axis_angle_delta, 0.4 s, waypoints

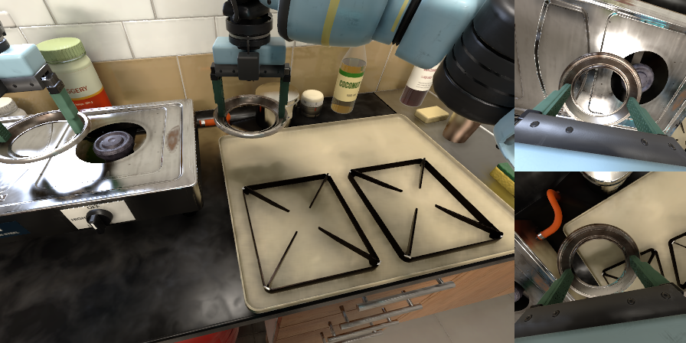R 625 -93 983, 0 -1 -100, -25 -97 1, 102. L 623 263 994, 0 0 -100, 0 -100 0, 102. Base. Head -12 45. Camera 218 -17 1232, 69 -15 -71, -21 -98 0

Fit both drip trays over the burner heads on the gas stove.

right position: 0.0 0.0 0.0; gripper: 11.0
left position: 0.0 0.0 0.0; gripper: 11.0
base: 0.0 1.5 0.0
head: 0.1 0.0
